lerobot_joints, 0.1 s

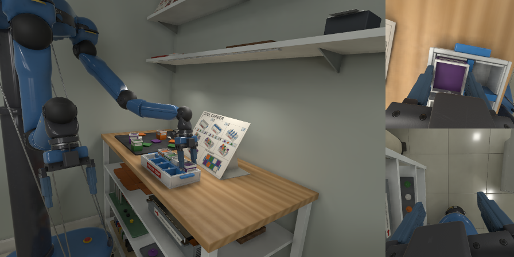R joints 50 -6 128 0 -104 0, 309 -488 925, 20 -24 -95, -76 -65 0, 94. L joints -28 44 46 8 -78 -33, 638 -110 877, 12 -22 -97, -86 -51 1, 56. Torso joints 700. Base. Camera 563 -1026 1232, 9 97 -20, 99 -8 6
{"right_j1.pos": 49.9, "right_j2.pos": -6.0, "right_j3.pos": 128.4, "right_j4.pos": -0.1, "right_j5.pos": -104.4, "right_j6.pos": -0.2, "right_grip.pos": 100, "left_j1.pos": -27.6, "left_j2.pos": 44.3, "left_j3.pos": 45.7, "left_j4.pos": 8.2, "left_j5.pos": -77.7, "left_j6.pos": -32.6, "left_grip.pos": 59, "t1.pos": 699.6, "forward.pos": 0.0, "left.pos": 0.0, "turn_left.pos": 0.0}

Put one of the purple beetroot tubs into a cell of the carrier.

{"right_j1.pos": 49.9, "right_j2.pos": -6.0, "right_j3.pos": 128.4, "right_j4.pos": -0.1, "right_j5.pos": -104.4, "right_j6.pos": -0.1, "right_grip.pos": 100, "left_j1.pos": -27.6, "left_j2.pos": 44.4, "left_j3.pos": 44.8, "left_j4.pos": 8.2, "left_j5.pos": -76.8, "left_j6.pos": -32.7, "left_grip.pos": 49, "t1.pos": 699.6, "forward.pos": -0.1, "left.pos": 0.1, "turn_left.pos": 0.0}
